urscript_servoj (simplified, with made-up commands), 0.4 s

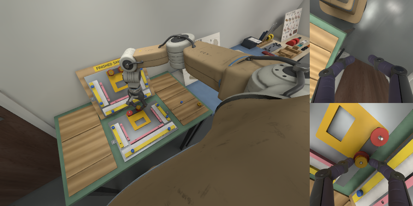R joints 78 25 -98 67 -73 -6 107, 447 -267 56, 0 0 -100, 91 40 0, 29, tips 0 -23 146, 0 23 147. L joints 108 46 -123 129 -67 -3 100, 296 298 150, 0 0 -100, -37 93 0, 26, tips 0 21 146, 0 -21 147. Torso joints 592. Base. Head -43 52. Camera 73 -51 634, 45 -42 -79, -68 -73 0
right: servoj([1.3571, 0.4436, -1.7028, 1.1631, -1.2822, -0.0985, 1.8745])
right: rq_move(195)
right: set_thumb([0.000, -0.023, 0.146])
right: set_index([0.000, 0.023, 0.147])
left: servoj([1.8780, 0.7979, -2.1405, 2.2463, -1.1684, -0.0524, 1.7526])
left: rq_move(203)
left: set_thumb([0.000, 0.021, 0.146])
left: set_index([0.000, -0.021, 0.147])
set_torso([0.592])
set_base([0.000, 0.000, 0.0000])
set_head([-0.7503, 0.9074])

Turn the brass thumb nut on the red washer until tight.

right: servoj([1.4667, 0.4291, -1.9333, 1.2288, -1.1498, 0.0333, 1.0099])
right: rq_move(192)
right: set_thumb([0.000, -0.024, 0.146])
left: servoj([1.8855, 0.7992, -2.1380, 2.2505, -1.1723, -0.0455, 1.7557])
left: set_thumb([0.000, 0.022, 0.146])
set_torso([0.590])
set_base([0.000, 0.000, -0.0003])
set_head([-0.7474, 0.9074])
